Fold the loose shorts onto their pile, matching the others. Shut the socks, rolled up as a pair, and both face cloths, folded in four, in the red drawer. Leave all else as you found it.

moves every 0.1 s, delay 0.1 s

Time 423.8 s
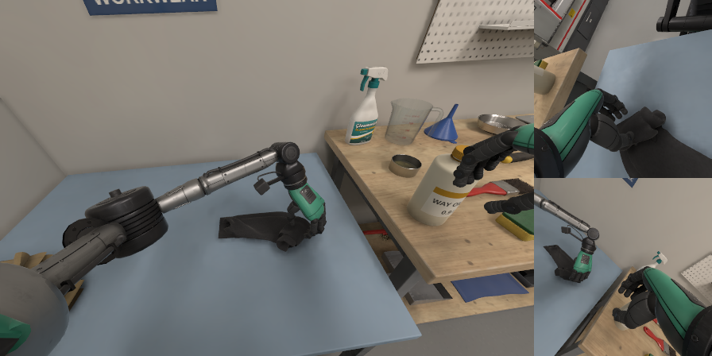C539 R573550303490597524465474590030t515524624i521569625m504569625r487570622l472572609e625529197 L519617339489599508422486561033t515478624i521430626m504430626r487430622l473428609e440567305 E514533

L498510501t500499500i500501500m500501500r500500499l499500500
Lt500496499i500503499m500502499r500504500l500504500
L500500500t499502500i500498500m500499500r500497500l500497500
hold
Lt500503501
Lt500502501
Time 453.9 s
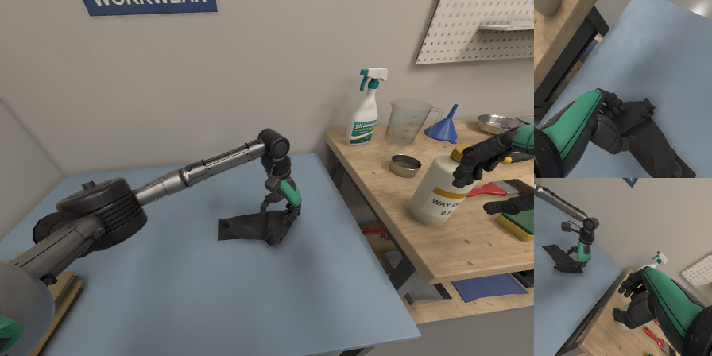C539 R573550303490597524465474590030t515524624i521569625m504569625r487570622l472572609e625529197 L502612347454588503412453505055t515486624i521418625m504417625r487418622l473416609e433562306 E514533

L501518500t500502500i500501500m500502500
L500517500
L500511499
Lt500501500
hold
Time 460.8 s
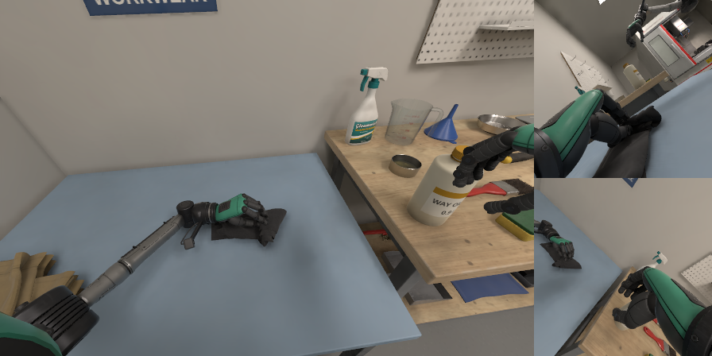C539 R573550303490597524465474590030t515524624i521569625m504569625r487570622l472572609e625529197 L494619348582557503443582498004t515467625i521448626m504448627r487452621l472451610e414591274 E514533

L518499499500499502500
L518498500
L518499500500499501500
L517499500
L517499500500499501500
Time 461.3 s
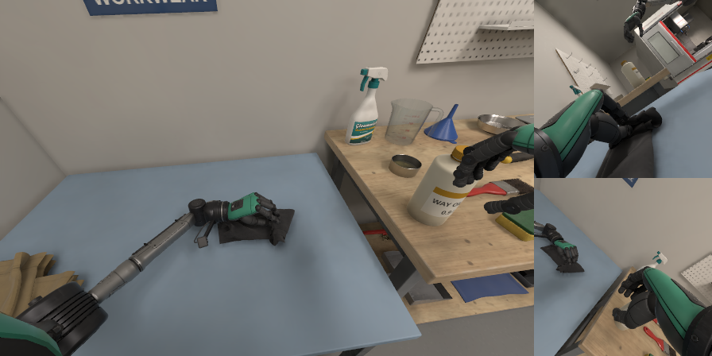C539 R573550303490597524465474590030t515524624i521569625m504569625r487570622l472572609e625529197 L503619348580560503440580497004t515467625i521448626m504448627r487452621l472451610e417592275 E514533

L518500500500499501500
L518500499
L518500499500499501500
L517499499
L518500499
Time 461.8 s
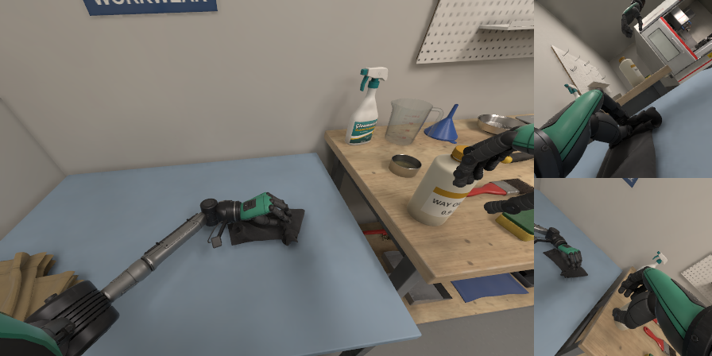C539 R573550303490597524465474590030t515524624i521569625m504569625r487570622l472572609e625529197 L512619348579561504439579497004t515467625i521448626m504448627r487452621l472451610e421594276 E514533

L517500499e507500504
L518501499500499501500
L516500500
L511500499
hold
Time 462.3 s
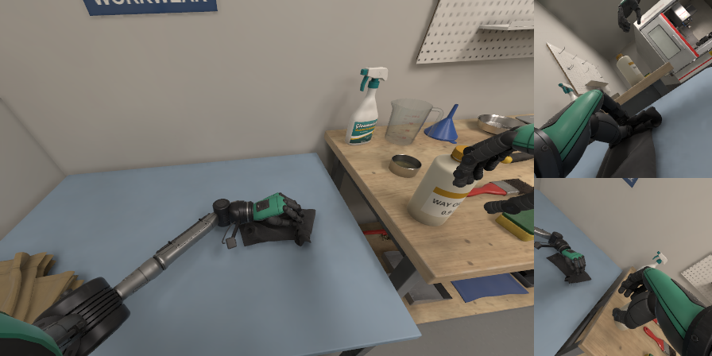C539 R573550303490597524465474590030t515524624i521569625m504569625r487570622l472572609e625529197 L520619347578562505438579496004t515467625i521448626m504448627r487452621l472451610e425594278 E514533

L500500500
hold
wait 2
Lt500489496i499505498m500501497r500496501l499495500
Lt500499498i500493500m500493498r500488501l499489500
Lt500505499i500485500m500488498r500484501l500483500
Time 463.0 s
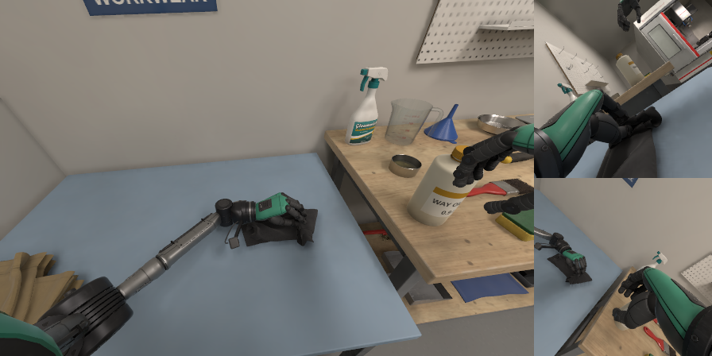C539 R573550303490597524465474590030t515524624i521569625m504569625r487570622l472572609e625529197 L521619347578562505438579496006t515466625i521446626m504445626r487448622l472447610e425594278 E514533

Lt500507500i500487499m500488500r501489500l500487500
Lt500508500i500490498m500491500r500491499
Lt500504500i500497499m500496500r500495499l500495499
Lt500501500i499500500m500499500
Li500501500m500501500
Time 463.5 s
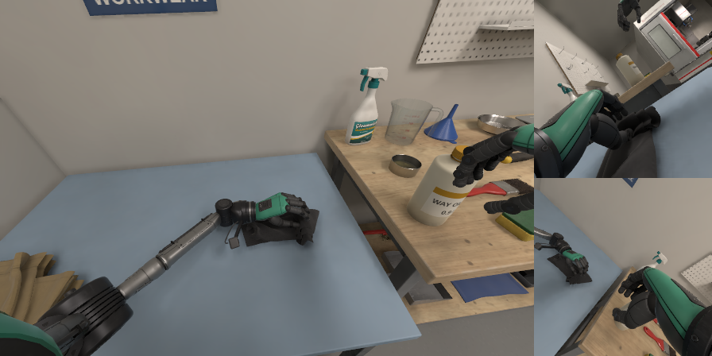C539 R573550303490597524465474590030t515524624i521569625m504569625r487570622l472572609e625529197 L521619347578562505438579496026t515473624i521432625m504433625r487434621l472432609e425594278 E514533

Li500501500
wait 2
L495499499500499503500
L490498498499498505500
L487497498499498508500
L487495498499499509500
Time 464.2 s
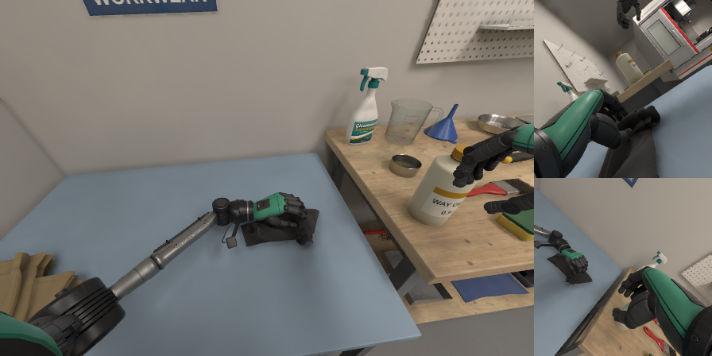C539 R573550303490597524465474590030t515524624i521569625m504569625r487570622l472572609e625529197 L517619347574566506434575494024t515473624i521433625m504434625r487433621l472431609e420592277 E514533

L488493499500500511500
L490491500499500511500
L492489500499500511500
L493488499499500511500
L495486499499500511500e485478513
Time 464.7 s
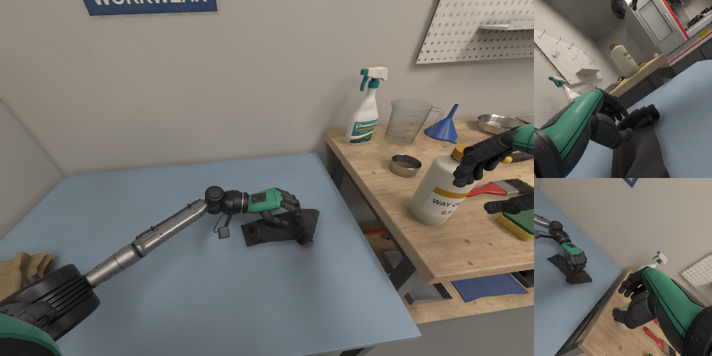C539 R573550303490597524465474590030t515524624i521569625m504569625r487570622l472572609e625529197 L512615347561579505421561493024t515473624i521433625m504434625r487433621l472431609e411585281 E514533

L497486500499500510500
L498490500500500507500
hold
hold
hold
